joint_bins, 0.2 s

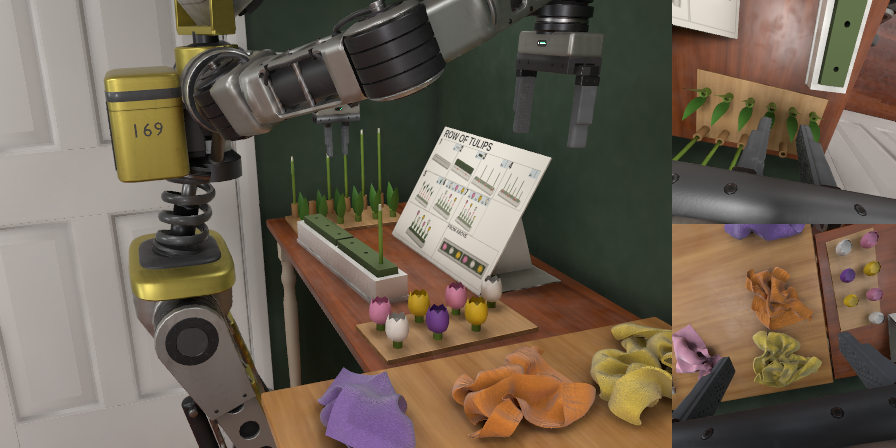R joints 119 65 -99 87 -77 113 -157, 418 -400 392, -8 0 -100, 0 100 0, 110. L joints 91 82 -94 103 -90 87 -69, 385 430 218, 0 0 -100, -100 0 0, 28. Torso joints 447. Base. Camera -81 -1122 546, 27 91 -31, 96 -29 -4

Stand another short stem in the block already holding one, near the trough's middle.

128 128 128 128 128 128 128 255 124 131 130 98 128 126 69 65 128 128 128 128
